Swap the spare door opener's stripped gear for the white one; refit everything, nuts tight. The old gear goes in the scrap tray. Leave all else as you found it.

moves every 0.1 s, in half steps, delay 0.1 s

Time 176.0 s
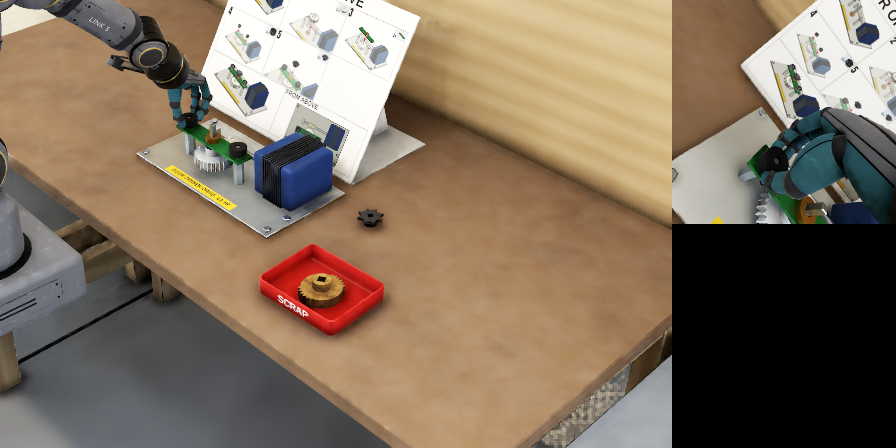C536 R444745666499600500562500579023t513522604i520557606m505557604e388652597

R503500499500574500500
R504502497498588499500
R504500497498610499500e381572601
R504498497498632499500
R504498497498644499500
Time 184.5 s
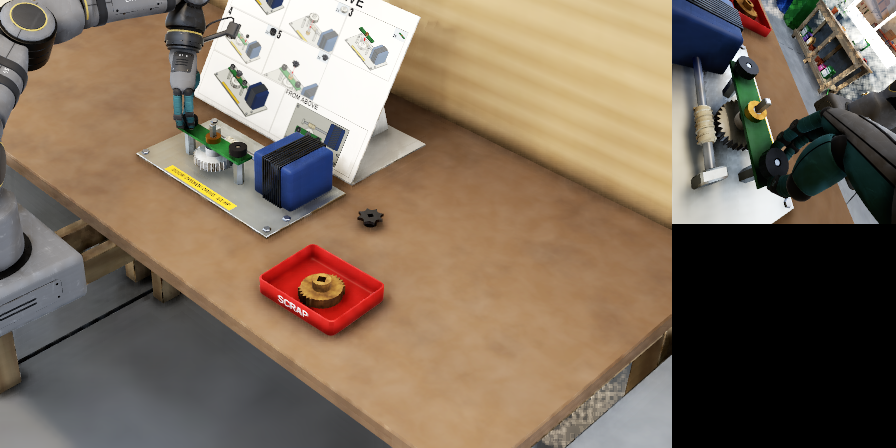C536 R443746666500600500488500401021t506522604i521555605m505555605e386695639

Rt508509499i499495499m500497499
R501498498500502500500t499500500i500499500m500501500
R502498496500504500500t499499500i500501500
Rt500499500i500502500m500502500
R501490498500504500500t501498500i500502500m500502500
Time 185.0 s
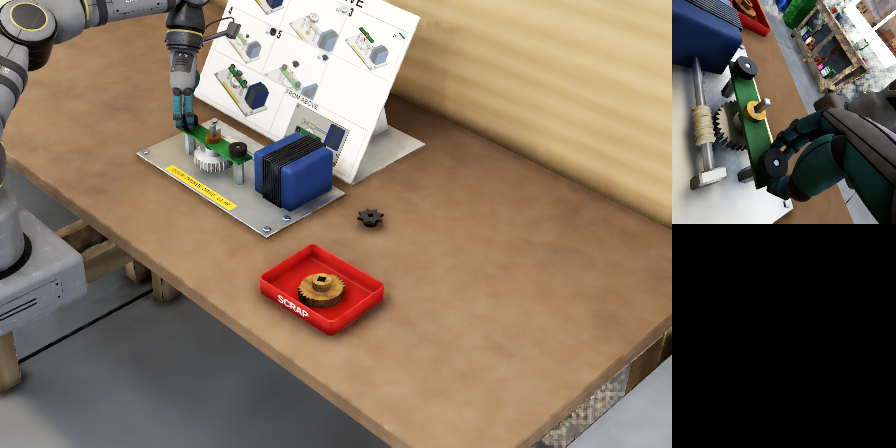C536 R443746666500600500487500401024t504520604i522556606m505556605e386695639

R503472499t501498500i500503500m500503500
R508456493t504492500i499509500m500509500
R518448482502498501500t506493500m500507500
R539456464502494501500t506497500i499504499m500503500
R566472442500486500500t504495500i499505499m500506500
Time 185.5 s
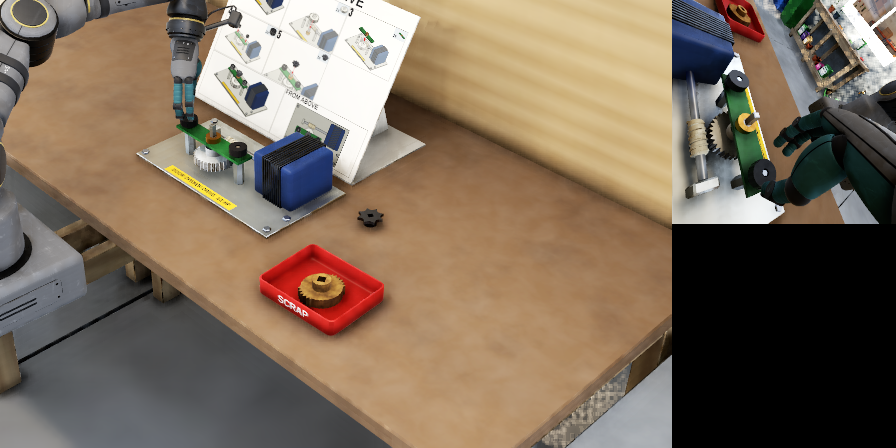C536 R445739665500600500487500401039t509513604i521565606m505564605e388693638

R589488422500474500500t502492501i500509500m500509501
R607496409500462500500m500509500e511486492
R618498405500450500500t501495500i500505500
R627498406498440499500
R631500407498432499500
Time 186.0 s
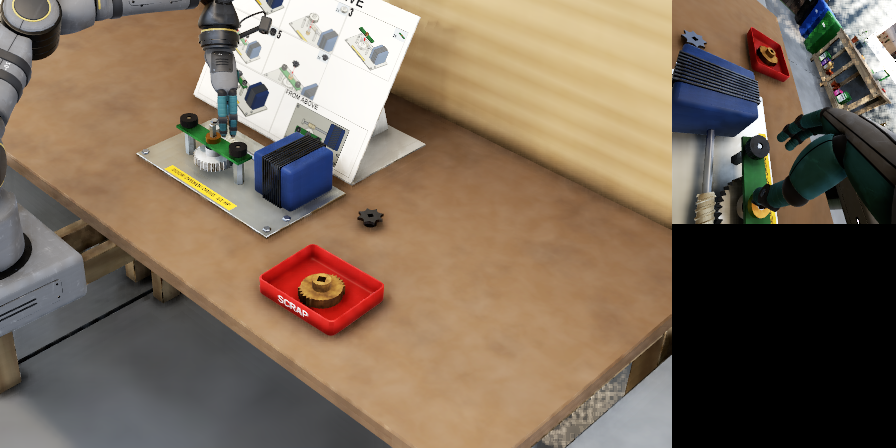C536 R465736648499600501510501401055t512506605i520573605m505573605e390688636

R633500411499426497500
R635500416501424498500
R639498423501424498500
R638500427501430498500
R635500434500436496500
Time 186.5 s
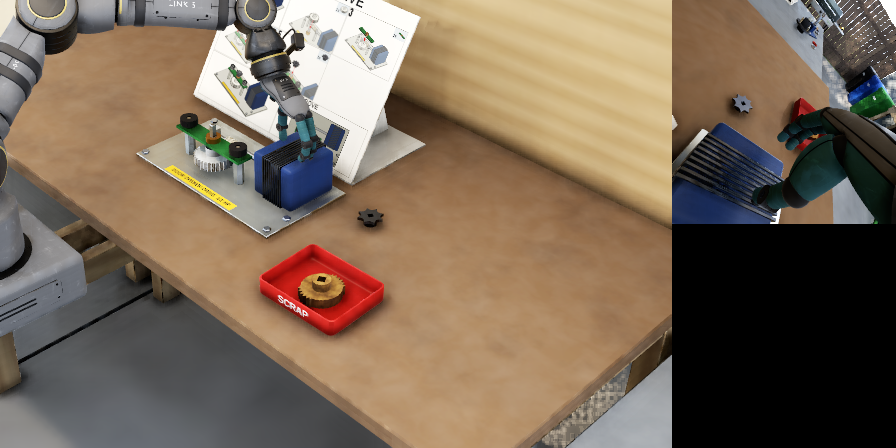C536 R493736630498600500559501419056t512505604i520573605m505573605e398683631

R624504442502446496500
R610512453502456496500
R591530463501468498500
R569550475501476498500
R547564483501482498500e537538490
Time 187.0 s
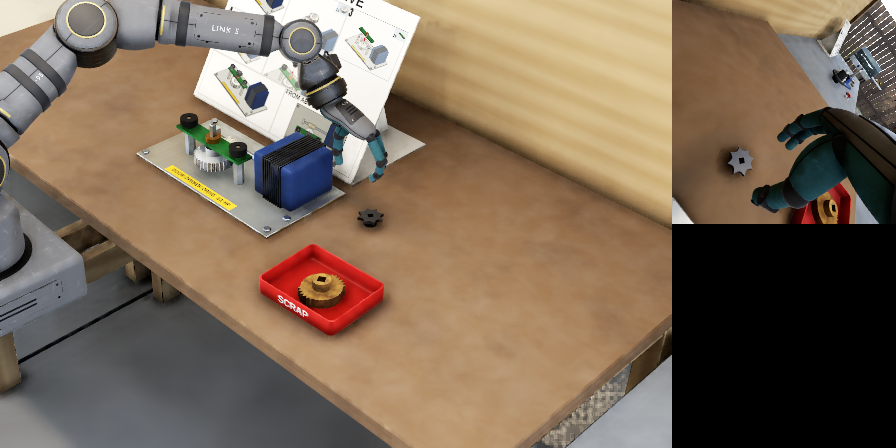C536 R516739619499600500583501444056t512505604i520573605m505573605e415684621

R529566492e523534498
R513554496501494498500
R505538498
R501522498
R500512500
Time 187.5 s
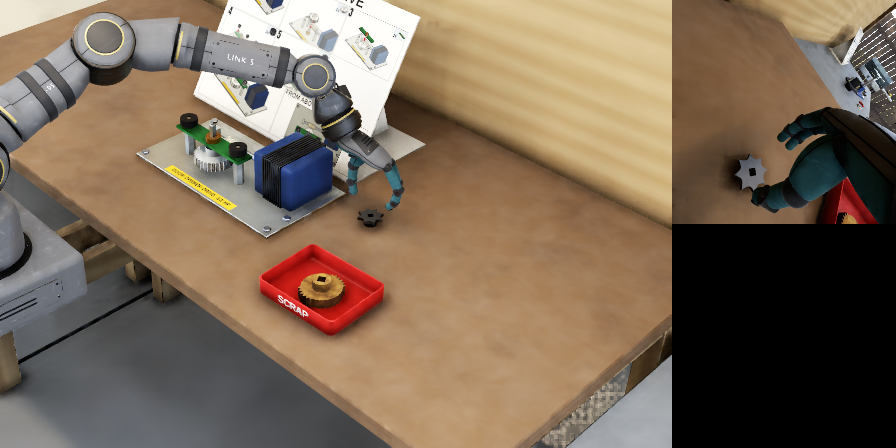C536 R521751617500600500586500450056t512505604i520573605m505573605e421690620

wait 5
R500498500
hold
hold
R499514502
R498528504
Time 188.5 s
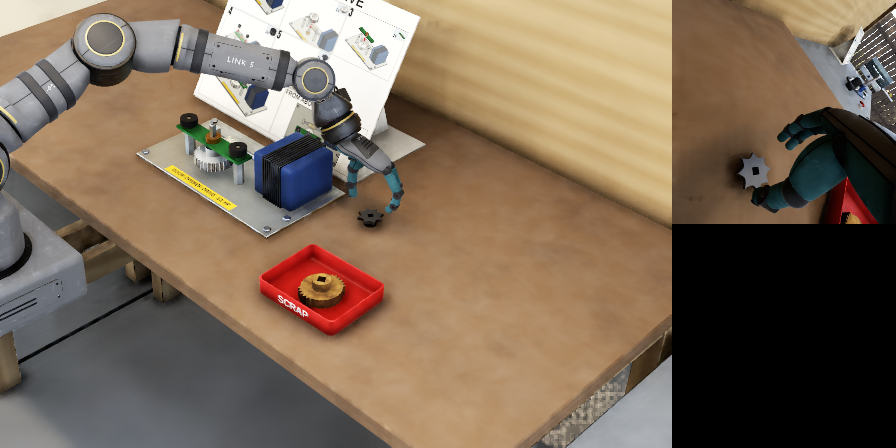C536 R521752617500600500586500450056t512505604i520573605m505573605e421690620

R498540504
R499536502t500504500i500497500m500497500
R500528500t500507500i500494500m500495500
R500522500
R500514500t500505500i500495500m500495500
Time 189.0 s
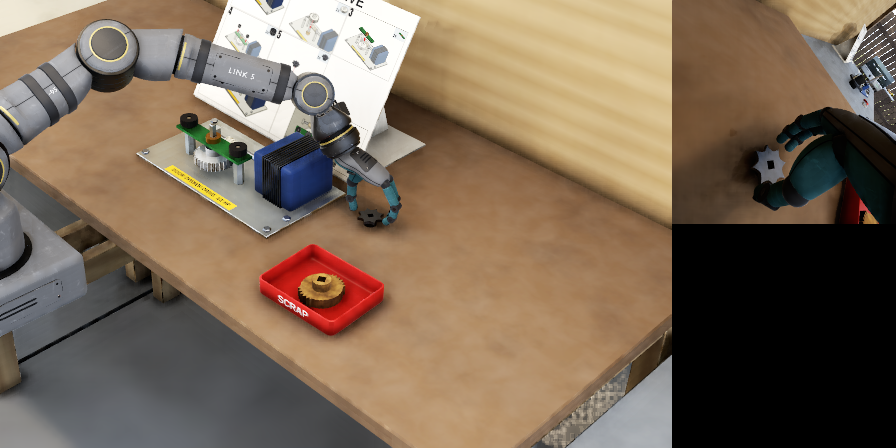C536 R521759618500600500586500450048t513509604i520570605m505570605e421693621

Rt500504500i500495500m500495500
Rt500504500i500495500m500495500
Rt500499500i500498500m500495500
Rt501500500m500500501
Rt501506500i499498500m500499500
Rt501513499i499495500m500497499
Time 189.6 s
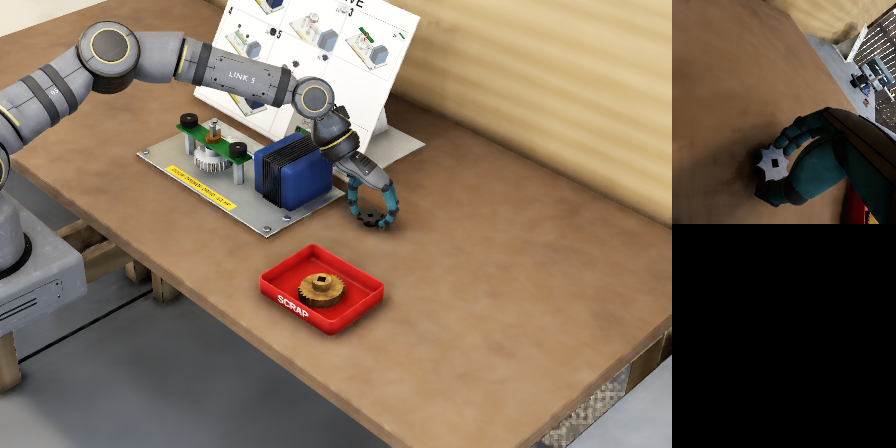C536 R521760618500600500586500450041t513511604i520565605m505565606e421694621

Rt501515498i499494499m500494498
Ri499493499
R500494500t500514497i499491498m500493498
R500482500t500512498i500492499m500494499
R500466500500498500500t500509499i500493499m500495499
R498440499t501510499
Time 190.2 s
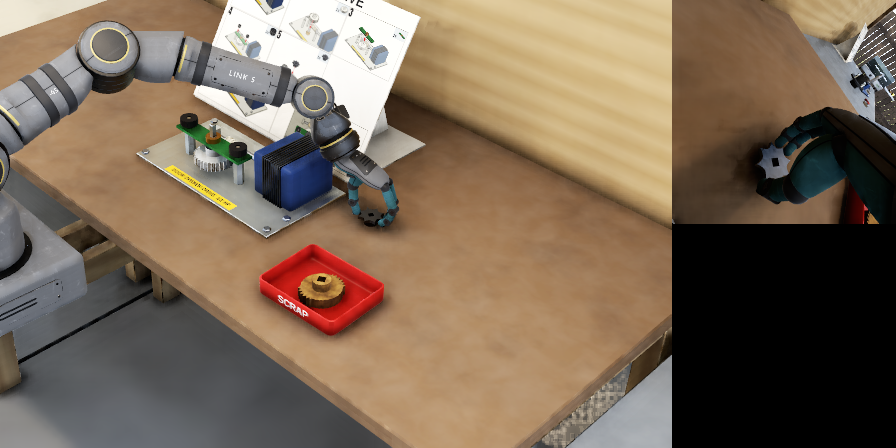C536 R521759618500600500586500450038t512514604i520565605m505564605e421694621

R494416499500496500500
R482396504500492500500t501512498m500495499
R467392508500488500500t501514498i499493499m500494499
R447408516500484500500t501515497i499492499
R427432519500482500500
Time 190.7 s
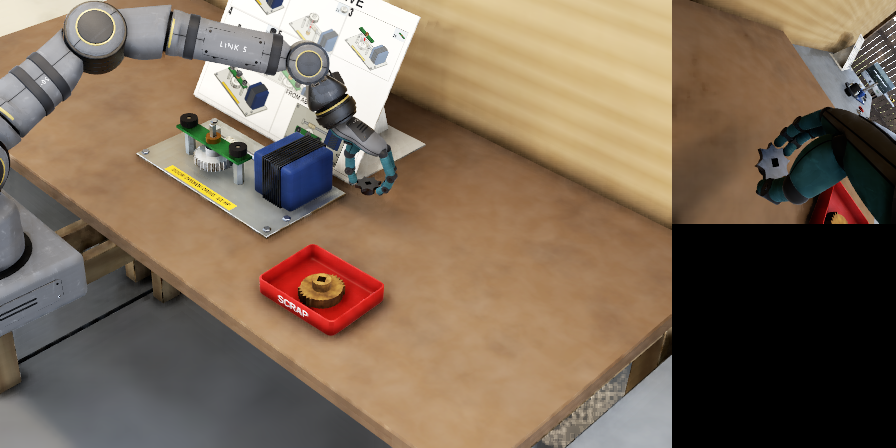C536 R519742619500600500589500454038t512513604i521564605m505564605e417684620

R403460531500476500500
R384478542499472502500m500493498e391428502
R369490554499466502500e382432493
R363494562499464502500
R361494570499464502500
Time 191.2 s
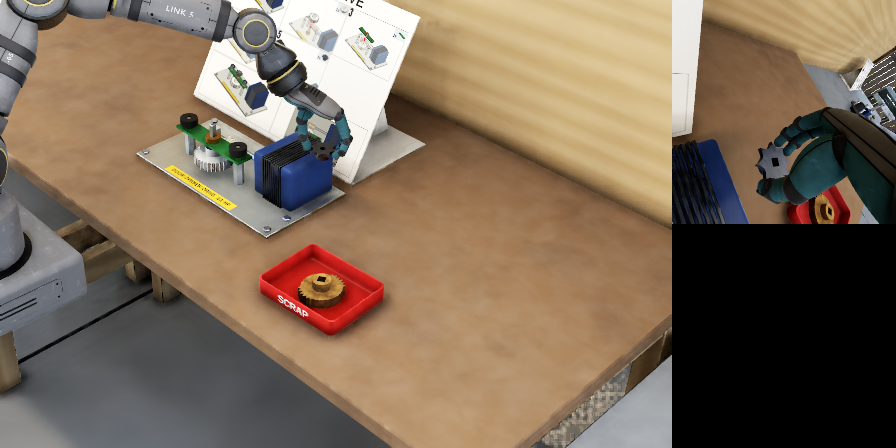C536 R498733626501600500595500470038t512514604i521565605m505564605e397668620

R364494576499464502500
R374494579499470502500
R386494578499474502500
R403494571499482502500
R418494564499486502500
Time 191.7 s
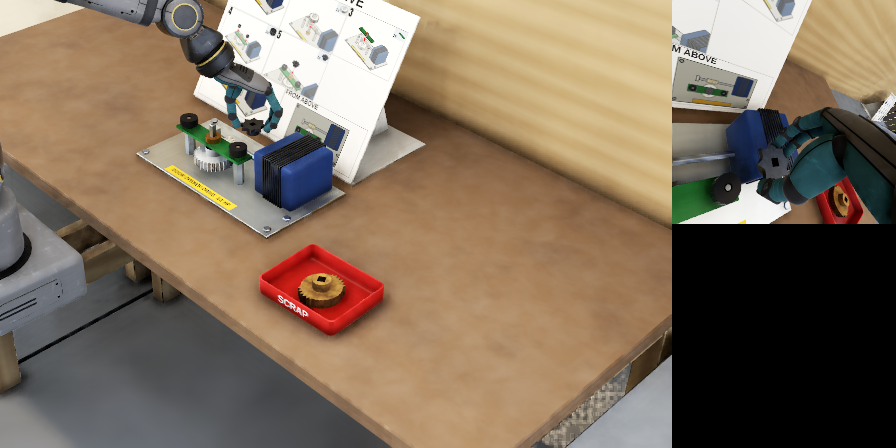C536 R470732642500600500600500494038t512514604i521564605m505564605e375659614

R437496553
R450496544
R466498532502498501500
R477498522
R490498511t502514498
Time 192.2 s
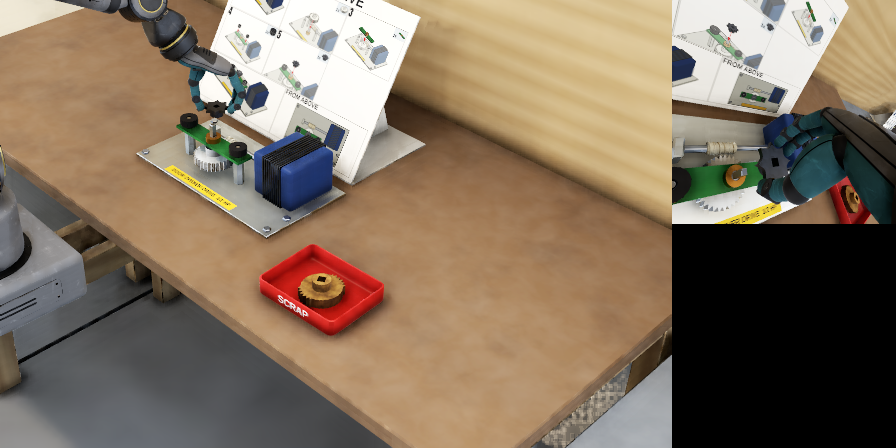C536 R456731653500600500600500500038t512514604i521564605m505564605e366659613

hold
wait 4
R503500499
hold
hold
hold
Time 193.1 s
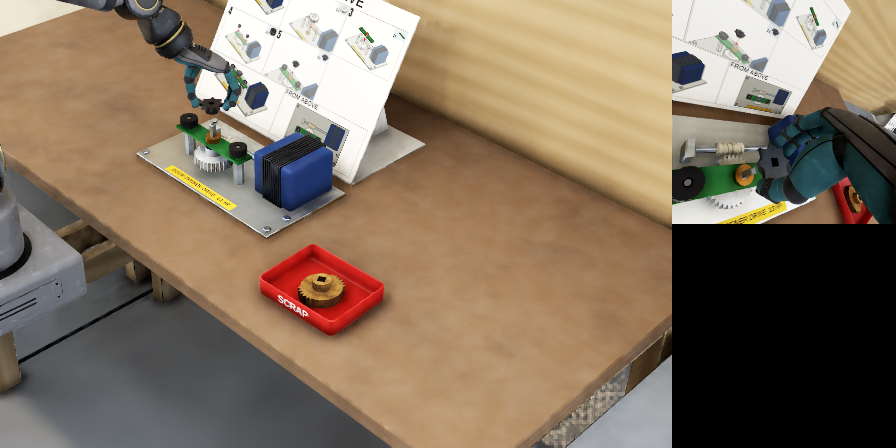C536 R455731654500600500600500501038t513514604i521564605m505564605e365659613

R501508498
R501516498502498501500
R501526498
R501532498504498500500
R501532498
R503528499
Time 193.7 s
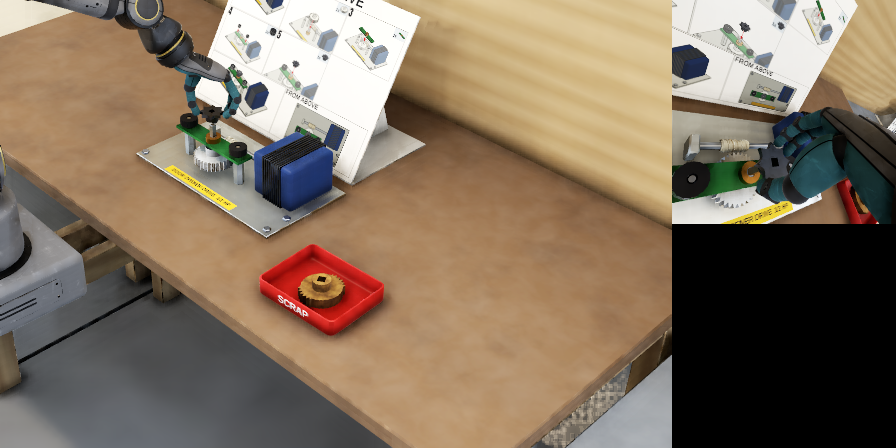C536 R455735654500600502600500502038t513514604i521564605m505564605e366660614

R503524499500500500500
R503524499
R501524498
R501522498
R501518498
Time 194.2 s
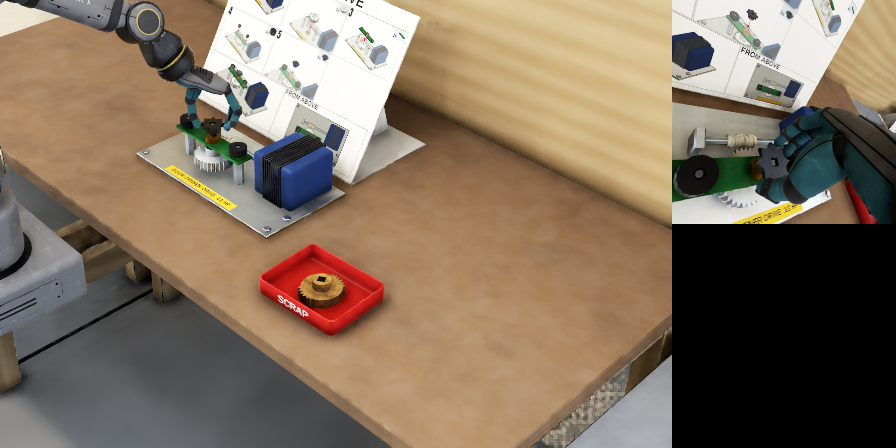C536 R455741654500600502600500502038t513514604i521564605m505564605e366661616

hold
hold
hold
R503502499500502500500t500511498i499494499m500495499
Rt500504500i500498500m500498500
R501502498500504500500t500499500i500501500m500501500
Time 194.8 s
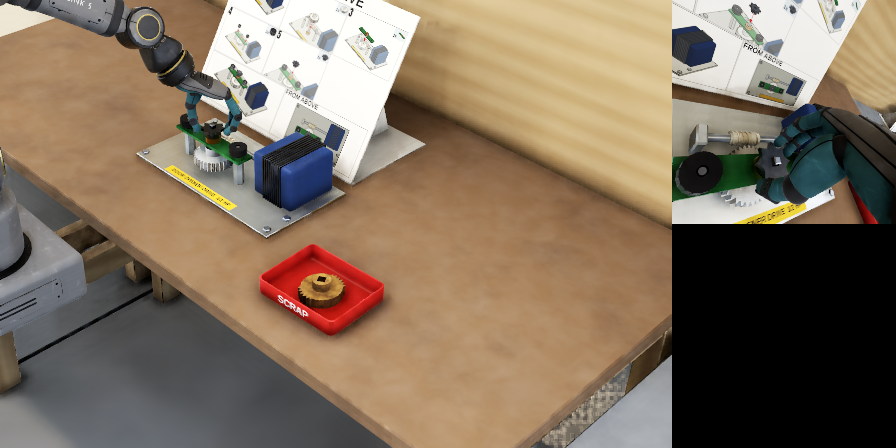C536 R455743654500600502600500502038t513513604i521564605m505564605e367662617

R501500498t500499500i500502500m500502500
R500496500t500499500i500502500m500502500
R502486501t500498500i500502500m500503500
R503474499t500495500i500505500m500506500
R502460501500502500500t500490500i500510500m500511500
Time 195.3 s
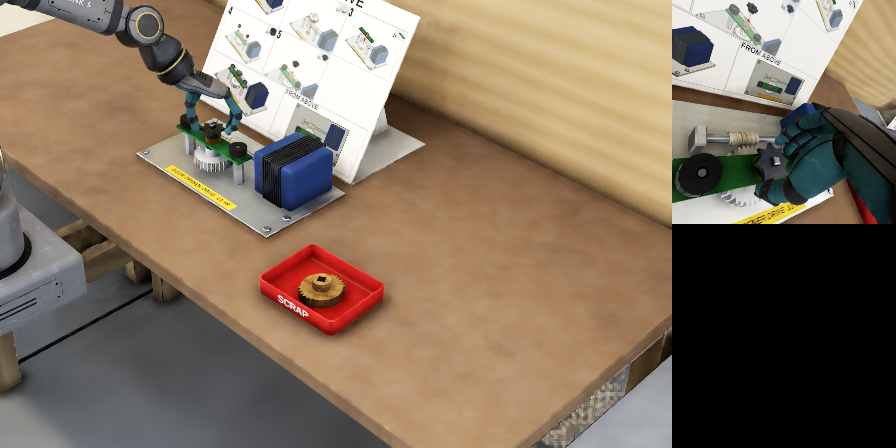C536 R455742654500600502600500500044t513511605i521567605m505567605e366662617

R494446508499508502500t500490500i499510500m500510500
R486432518497518501500m500507500
R477428527497528501500
R473432531496534500500
R474442529497530501500
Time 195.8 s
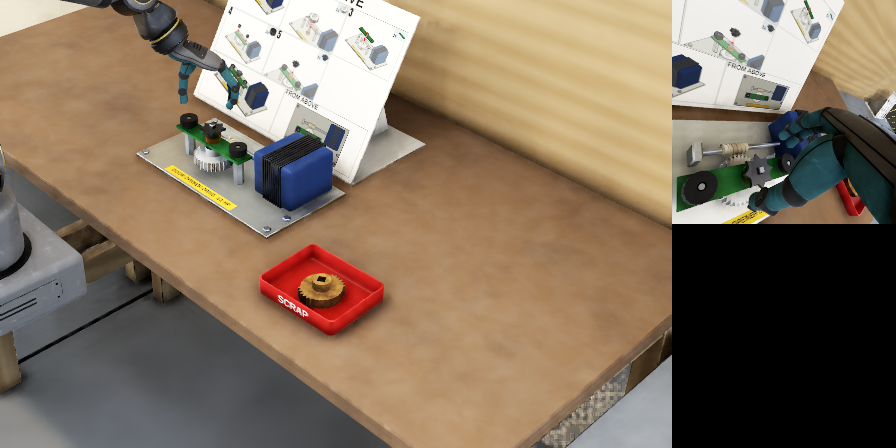C536 R452729657500600501599500489065t513501605i520578605m506578605e363662616

R477454524497522501500e481522519
R485466517500512500500e489514512
R489478512500506500500e492510507
Re499504502
hold
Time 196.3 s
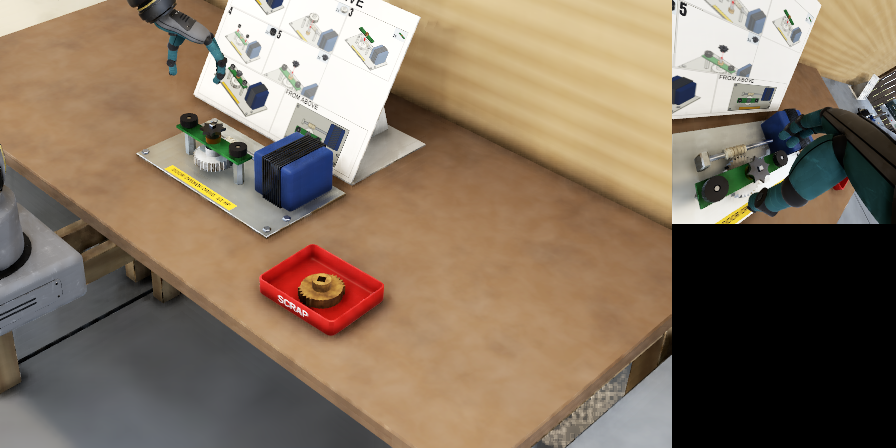C536 R448721662500600500597500476065t513500605i520578605m506578605e359666619

hold
hold
hold
hold
hold
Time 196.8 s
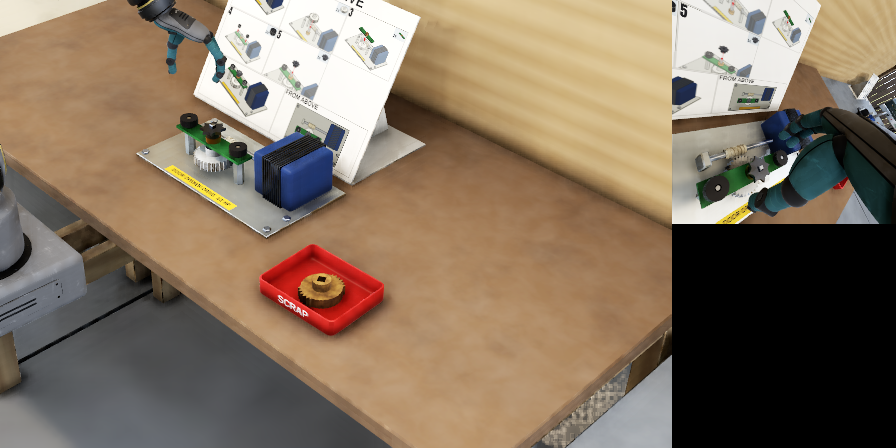C536 R448721662500600500597500476065t513500605i520578605m506578605e359666619

hold
hold
hold
hold
hold
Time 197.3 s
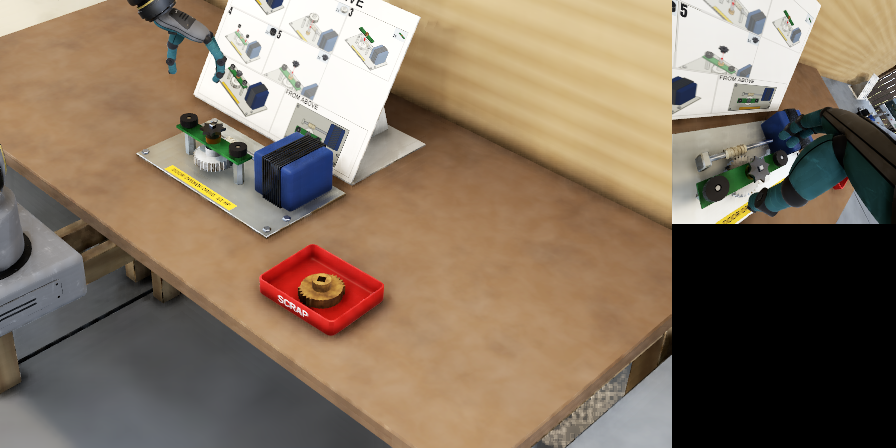C536 R448721662500600500597500476065t513500605i520578605m506578605e359666619

done
